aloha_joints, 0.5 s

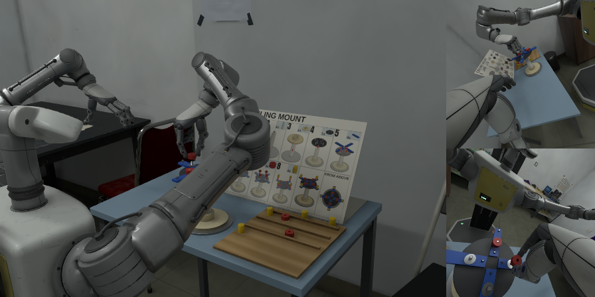R joints 107 26 -58 65 140 -105 -74, 554 77 206, -1 2 -100, -89 45 2, 9, tips 16 32 134, 16 68 136, 7 48 69, -11 46 62. L joints 81 99 -47 95 136 -90 -39, 509 448 235, 0 0 -100, -36 93 0, 104, tips 6 35 118, 25 -136 118, 7 -137 118, -12 -138 114. Torso joints 475. Base. Camera -252 -830 611, 68 66 -31, 68 -73 -5
[1.410, 1.726, -0.822, 1.659, 2.381, -1.577, -0.683, 1.00, 0.006, 0.035, 0.118, 0.025, -0.136, 0.118, 0.007, -0.137, 0.118, -0.012, -0.138, 0.114, 1.865, 0.449, -1.018, 1.134, 2.445, -1.829, -1.298, 0.09, 0.016, 0.032, 0.134, 0.016, 0.068, 0.136, 0.007, 0.048, 0.069, -0.011, 0.046, 0.062, 0.475, 0.000, 0.000, 0.000]

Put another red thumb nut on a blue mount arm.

[1.410, 1.726, -0.822, 1.659, 2.381, -1.578, -0.683, 1.00, 0.006, 0.035, 0.117, 0.024, -0.136, 0.118, 0.007, -0.137, 0.118, -0.012, -0.138, 0.114, 1.862, 0.450, -1.027, 1.156, 2.430, -1.819, -1.292, 0.00, 0.016, 0.039, 0.133, 0.017, 0.061, 0.134, 0.007, 0.048, 0.069, -0.011, 0.045, 0.062, 0.475, 0.000, 0.000, 0.000]
